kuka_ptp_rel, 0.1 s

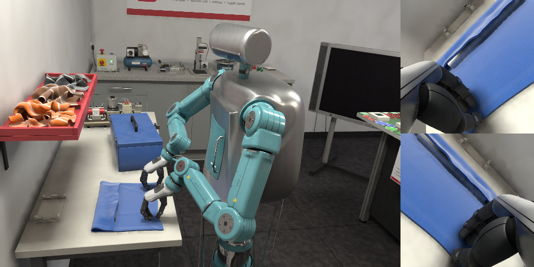R joints 42 40 -87 128 2 -89 88, 341 -122 17, 2 0 -100, 100 -1 2, 18, tips 15 31 125, 21 63 125, 4 64 125. L joints 21 26 -64 123 -8 -91 65, 349 77 17, 1 0 -100, -100 1 -1, 11, tips 15 -34 124, 21 -59 124, 4 -62 125. Torso joints 387. Base. Camera 441 1133 768, -21 -91 -37, -98 20 6

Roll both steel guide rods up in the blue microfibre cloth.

R: PTP_REL {A1 -0.06, A2 -0.03, A3 -0.01, A4 -0.28, A5 -0.04, A6 0.25, A7 0.00}
R: GRIP(18.6)
L: PTP_REL {A1 0.03, A2 -0.17, A3 -0.03, A4 -0.35, A5 -0.03, A6 0.17, A7 0.01}
L: GRIP(13.6)
